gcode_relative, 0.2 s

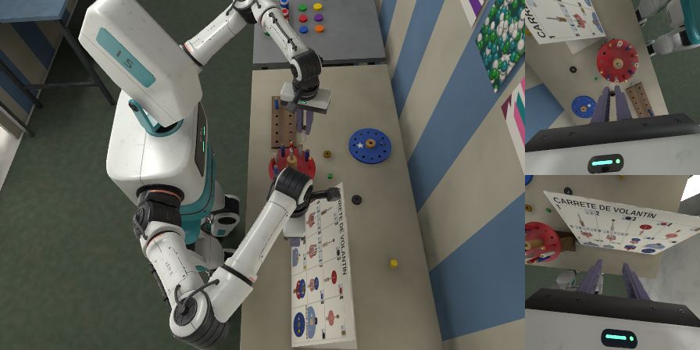R 379 -249 315, 0 0 -100, -8 -100 0, 48. L 435 83 305, 0 1 -100, -93 36 0, 13. Base. Camera 358 -588 1226, -5 49 -87, 100 -4 -8

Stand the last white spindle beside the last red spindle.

T2 G91 G1 X4.3 Y-44.7 Z-5.9 A-0.4 B0.1 C-1.7 S7.8
